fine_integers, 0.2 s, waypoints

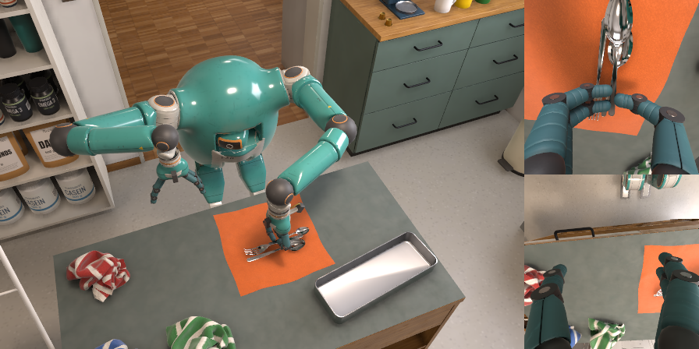R 360 -252 1006, 0 0 -100, 0 100 0, 126, tips 0 -75 146, 12 74 147, -12 74 147. L 566 -4 925, -1 0 -100, 99 17 -1, 2, tips 0 12 129, 12 -7 131, -12 -8 132. Base. Camera 1274 -280 2101, -62 20 -76, 32 95 -1
35953,-25240,100576,-7,31395,-21,12610,0,-7488,14559,1151,7362,14675,-1151,7362,14674,56575,-443,92466,-20226,-23923,87,224,0,1172,12891,1151,-734,13135,-1151,-790,13156,0,0,0

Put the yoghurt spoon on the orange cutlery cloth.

35946,-25232,100575,-4,31398,-10,12610,0,-7487,14560,1152,7360,14675,-1151,7360,14675,57032,-2177,91925,-20561,-23765,56,0,0,680,12602,1152,-413,12894,-1151,-291,12925,2,-6,1
